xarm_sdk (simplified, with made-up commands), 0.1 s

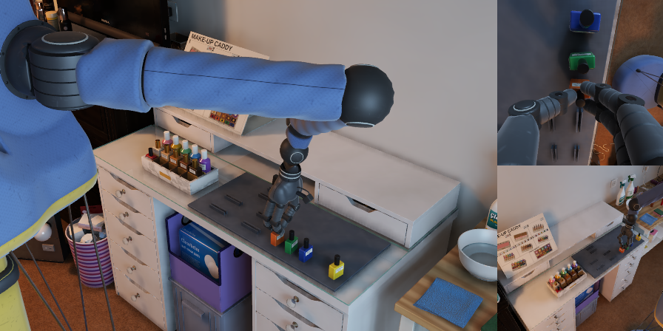R 592 -416 83, -1 14 -99, -98 18 4, 6, tips 0 -17 177, 15 9 178, -15 15 179. Base. Camera -639 -1132 1136, 71 48 -51, 55 -83 -1
arm.set_servo_cartesian([591.7, -416.2, 82.8, 178.0, 8.0, -100.5])
arm.set_gripper_position(35)
arm.move_thumb(0.0, -16.5, 176.6)
arm.move_index(15.2, 9.3, 178.2)
arm.move_middle(-15.2, 15.0, 178.8)
base.move(0.0, 0.0, 0.0)

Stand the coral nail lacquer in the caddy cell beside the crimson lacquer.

arm.set_servo_cartesian([591.7, -416.3, 82.9, 178.0, 8.0, -100.5])
arm.set_gripper_position(0)
arm.move_thumb(0.0, -6.5, 173.6)
arm.move_index(15.2, 6.3, 176.2)
arm.move_middle(-15.2, 7.0, 175.8)
